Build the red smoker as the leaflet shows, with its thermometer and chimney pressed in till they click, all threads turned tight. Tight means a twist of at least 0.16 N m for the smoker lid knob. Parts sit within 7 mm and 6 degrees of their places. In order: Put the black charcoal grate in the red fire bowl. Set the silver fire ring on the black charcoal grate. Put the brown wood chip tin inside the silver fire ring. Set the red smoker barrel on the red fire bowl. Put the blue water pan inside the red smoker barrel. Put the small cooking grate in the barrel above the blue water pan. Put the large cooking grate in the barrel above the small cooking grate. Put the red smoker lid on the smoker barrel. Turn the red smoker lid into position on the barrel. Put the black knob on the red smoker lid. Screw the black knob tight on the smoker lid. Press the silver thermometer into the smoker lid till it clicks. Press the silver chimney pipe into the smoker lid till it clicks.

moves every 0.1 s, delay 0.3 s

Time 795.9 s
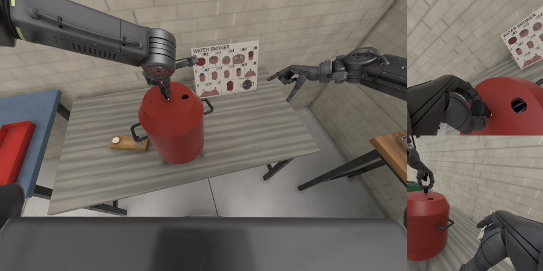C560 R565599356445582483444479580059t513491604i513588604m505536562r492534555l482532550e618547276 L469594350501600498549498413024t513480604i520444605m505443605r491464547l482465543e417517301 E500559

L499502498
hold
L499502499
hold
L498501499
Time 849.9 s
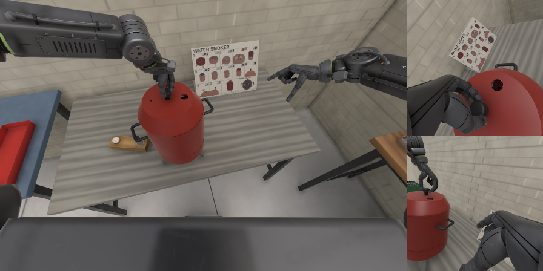C560 R565599356445582483444479580059t513491604i513588604m505536562r492534555l482532550e618547277 L469597350492597478469476408024t512479604i521444605m506442605r491464547l482465543e405527298 E500559

L499503498500525500500
L499503498499526500500
L499503498499526500500
L500503498499526500500
L499503498500524500500t504470488i497513496m499513495
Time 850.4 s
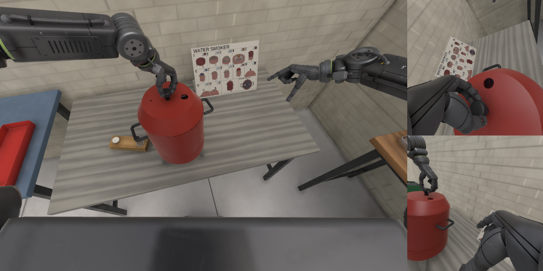C560 R565599356445582483444479580059t513491604i513588604m505536562r492534555l482532550e618547277 L470597350485597482441476423024t512479604i521444605m506442605r491464547l482465543e403530298 E500559

L499503498500518500500
L499503499500513500500
L499504499500510500500
L499500499500499500500
hold
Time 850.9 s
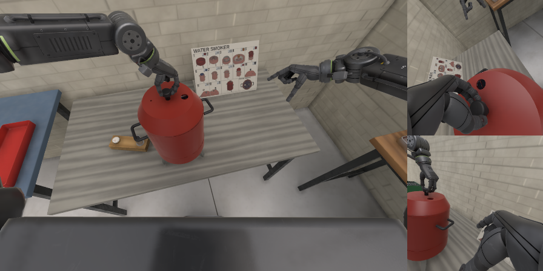C560 R565599356445582483444479580059t513491604i513588604m505536562r492534555l482532550e618547277 L470597350480597487419476446024t513479604i520443605m505442604r491464547l482465543e402534298 E500559

hold
hold
hold
hold
hold
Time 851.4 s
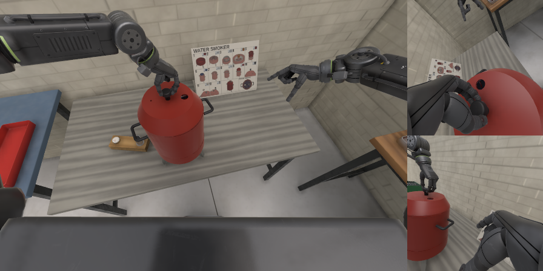C560 R565599356445582483444479580059t513491604i513588604m505536562r492534555l482532550e618547277 L470597350480597487419476447025t513480604i520443605m505441605r491464547l482465543e402534298 E500559

hold
Lt502472489m500512496
Lt501486496i499506498m500506498
Lt501500500i500499500m499500500
Lt500501500m500499500
Lt500501500i500499500m500499500
L499500499t500501500i500498500m500498500
Lt500502500i500496500m500497500
Lt500507499i500492500m500493500r500500501l500502502
Lt500506499i500494500m500495500r500502505l500501504
Lt500503500i500497500m500498500r500501504
Lr500501505l501500502
Lr500501504l501501503
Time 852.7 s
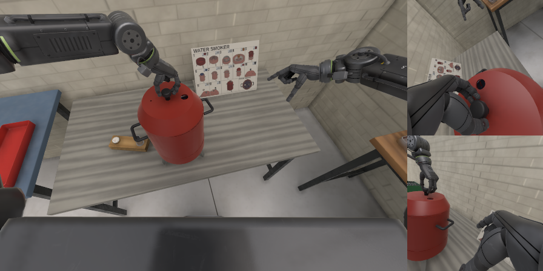C560 R565599355445582483444479580059t513491604i513588604m505536562r492534555l482532550e618546276 L470598350479597487419476447038t513486604i520436605m505435605r491464547l482466544e402534298 E500559

Lr500501504
Lt500499500r500500502
Lr500500501l500500501
Ll500500501
hold
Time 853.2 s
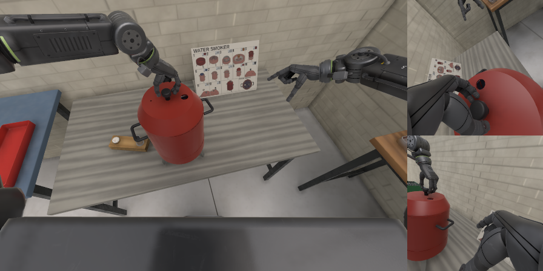C560 R565599355445582483444479580059t513491604i513588604m505536562r492534555l482532550e618546276 L470597350479597487419476447040t513487604i520434605m505435605r491466555l482468549e402534298 E500559

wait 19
L499499499500488500500t500501500i500499500m500499500
L498498500500473500500
L498498501500454500500e505484499
L498498500500441499500
L497499500500433499500
L497499500500429499500t500497500i500502500m500502500e520483508
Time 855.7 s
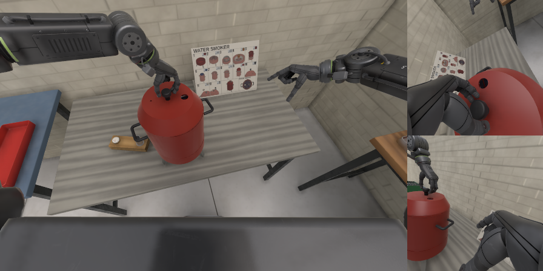C560 R565599355445582483444479580059t513491604i513588604m505536562r492534555l482532550e618546276 L469597350482597483430475433041t513488604i520434605m505434605r491466555l482468550e402533298 E500559

L497499500501428500500t500495500i500505500m500504500
L497499499501429500500t500495500m500504500e531484513
L497500498501438501500t500496500i500504500m500504500e532482511
L498499498501450501500t500496500i500504500m500504500e532480508
L498499498500468501500t500496500i500504500m500504500
